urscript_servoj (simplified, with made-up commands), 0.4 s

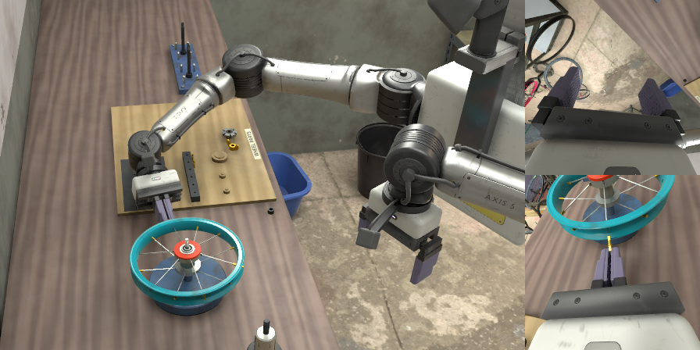R joints 85 65 -100 78 -17 56 -93, 587 -362 909, 27 88 -38, 96 -29 0, 2. L joints 122 32 -98 94 118 -97 62, 500 136 1140, 0 0 -100, 0 -100 0, 94. Torso joints 222. Base. Camera 1157 561 1830, -54 -60 -60, -77 64 5
right: servoj([1.4853, 1.1281, -1.7516, 1.3673, -0.2890, 0.9810, -1.6291])
right: rq_move(249)
left: servoj([2.1369, 0.5570, -1.7116, 1.6400, 2.0596, -1.7010, 1.0814])
left: rq_move(0)
set_torso([0.222])
set_base([0.000, 0.000, 0.0000])

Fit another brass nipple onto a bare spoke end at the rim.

right: servoj([1.4824, 1.1235, -1.7503, 1.3766, -0.2913, 0.9673, -1.6256])
right: rq_move(254)
set_base([0.000, 0.000, 0.0002])
